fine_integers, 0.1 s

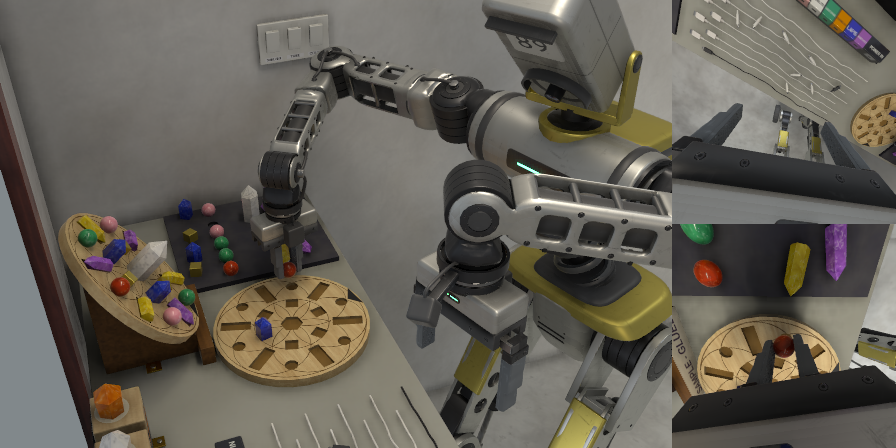R 331 -364 856, 0 -1 -100, -100 8 0, 27. L 470 210 1130, 0 0 -100, 0 -100 0, 110. Base. Camera 931 624 1728, -49 -67 -56, -80 60 -3
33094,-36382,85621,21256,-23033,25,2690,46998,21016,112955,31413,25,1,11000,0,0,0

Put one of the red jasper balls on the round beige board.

33060,-35576,84586,21255,-23056,-12,0,46994,21027,112959,31408,26,3,11000,-3,1,0
